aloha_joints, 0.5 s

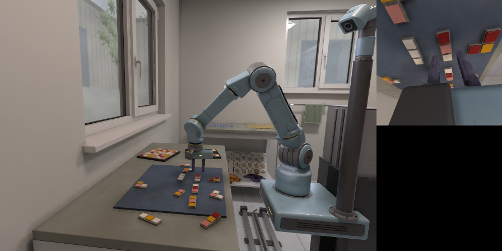R joints -40 32 -39 113 15 52 58, 508 84 57, 1 -1 -100, -100 -5 -1, 32. Torso joints 465. Base. Camera 413 978 386, 14 -98 -15, -99 -14 1
[-0.699, 0.556, -0.686, 1.975, 0.254, 0.900, 1.010, 0.44, 0.465, 0.000, 0.000, 0.000]

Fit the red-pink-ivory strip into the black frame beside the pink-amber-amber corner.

[-0.690, 0.578, -0.665, 1.986, 0.291, 0.865, 1.005, 0.44, 0.465, 0.000, 0.000, 0.000]
